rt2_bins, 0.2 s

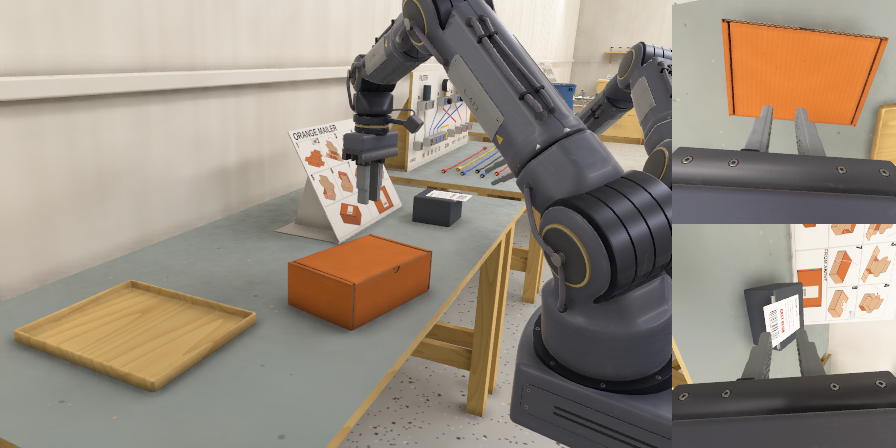R 575 -596 150, 81 26 -53, 52 13 85, 26. L 551 -26 198, 0 0 -100, -1 100 0, 24. Base. Camera -93 817 462, 62 -73 -29, -75 -66 2

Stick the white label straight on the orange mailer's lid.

0 130 118 127 129 128 129 195 128 128 128 128 128 128 200 128 128 128
